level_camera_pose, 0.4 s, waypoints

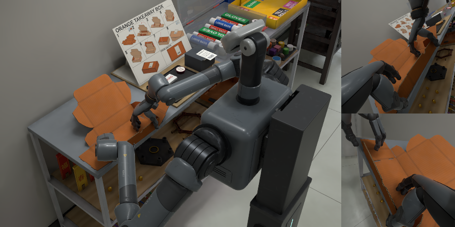R -128 1174 1304, 21 97 -9, -95 23 21, 69, tips 17 3 124, 27 89 125, 6 89 124, -17 91 121. L -254 1156 1140, 1 97 26, 30 24 -92, 50, tips 17 -14 124, 27 -80 125, 6 -81 125, -16 -80 121. Base. Camera 2002, -1 65 76, 100 2 0
R468793576521597491405523521069t500500500i500500500m500500500r500500500 L436789535501597526530524408050t500500500i500500500m500500500r500500500 B500500500

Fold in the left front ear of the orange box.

R469798576526596488406528520082t499500500i501507499m500518501 L430791544500596527538525411050
